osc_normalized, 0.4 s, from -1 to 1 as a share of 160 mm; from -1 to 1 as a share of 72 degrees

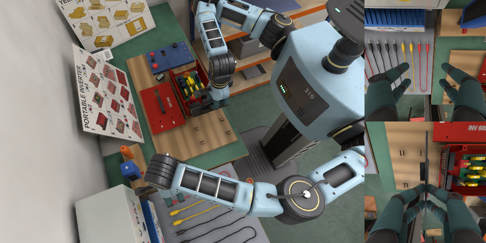R 333 -133 152, 0 2 -100, 2 -100 -2, 0, tips 19 -5 130, 19 7 131, -19 7 130, -19 -6 130. L 601 117 182, 0 0 -100, 2 -100 0, 60, tips 19 38 131, 19 -38 131, -19 -38 131, -19 37 131. Base. Camera 563 249 896, -9 -43 -90, -94 33 -6

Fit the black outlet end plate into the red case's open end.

[0.014, -0.623, 0.037, 0.002, -0.001, 0.000, 1.00, 0.000, 0.000, 0.000, 0.000, 0.000, 0.000, 0.000, 0.000, 0.000, 0.000, 0.000, 0.000, -0.002, -0.006, 0.002, 0.000, 0.000, 0.000, -0.08, 0.000, 0.000, 0.000, 0.000, 0.000, 0.000, 0.000, 0.000, 0.000, 0.000, 0.000, 0.000, 0.000, 0.000, 0.000]
